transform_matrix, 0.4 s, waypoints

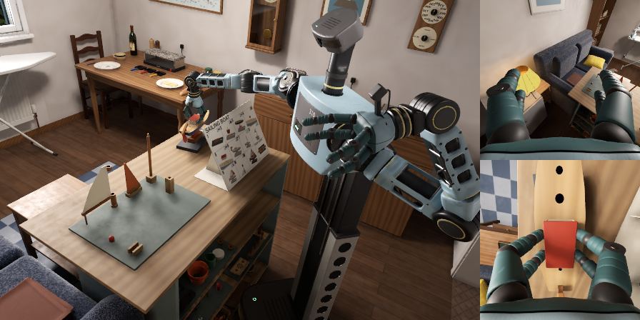R 381 -699 145, -8 -11 -99, -83 56 0, 42, tips 19 -29 131, 19 29 131, -19 28 131, -19 -29 131. L 307 406 618, 94 -10 -33, -9 -100 2, 112, tips 19 66 131, 19 -66 131, -19 -66 131, -19 66 131. Base. Camera 620 893 924, -26 -80 -54, -96 25 8
right matrix: -0.553 -0.830 -0.076 0.381 -0.823 0.558 -0.108 -0.699 0.132 0.003 -0.991 0.145; gripper: 0.042; thumb: 0.019 -0.029 0.131; index: 0.019 0.029 0.131; middle: -0.019 0.028 0.131; ring: -0.019 -0.029 0.131
left matrix: 0.327 -0.094 0.940 0.307 -0.009 -0.995 -0.096 0.406 0.945 0.023 -0.326 0.618; gripper: 0.112; thumb: 0.019 0.066 0.131; index: 0.019 -0.066 0.131; middle: -0.019 -0.066 0.131; ring: -0.019 0.066 0.131
base: 0.000 0.000 0.000

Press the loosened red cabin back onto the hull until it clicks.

right matrix: -0.553 -0.830 -0.070 0.381 -0.824 0.557 -0.102 -0.699 0.124 0.001 -0.992 0.143; gripper: 0.050; thumb: 0.019 -0.034 0.131; index: 0.019 0.034 0.131; middle: -0.019 0.033 0.131; ring: -0.019 -0.034 0.131
left matrix: 0.326 -0.093 0.941 0.306 -0.008 -0.995 -0.096 0.407 0.945 0.024 -0.325 0.618
